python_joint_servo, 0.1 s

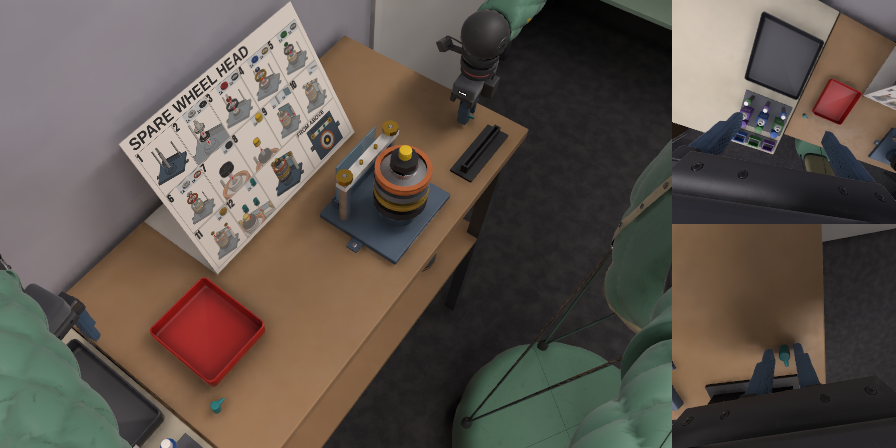R joints 77 65 -108 133 -116 72 77, 501 -278 883, 0 0 -100, -8 -100 0, 27. L joints -31 117 20 100 111 -72 19, 709 593 1185, 0 0 -100, 0 -100 0, 110. Torso joints 780. Camera 298 659 1903, 26 -47 -84, -88 -47 -1
right.servo_j([1.348, 1.139, -1.893, 2.319, -2.019, 1.259, 1.347])
right.gripper.move(0.027)
left.servo_j([-0.541, 2.048, 0.344, 1.753, 1.940, -1.265, 0.334])
left.gripper.move(0.110)
torso.move(0.780)

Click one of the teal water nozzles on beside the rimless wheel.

right.servo_j([1.338, 1.134, -1.896, 2.311, -2.030, 1.252, 1.343])
right.gripper.move(0.000)
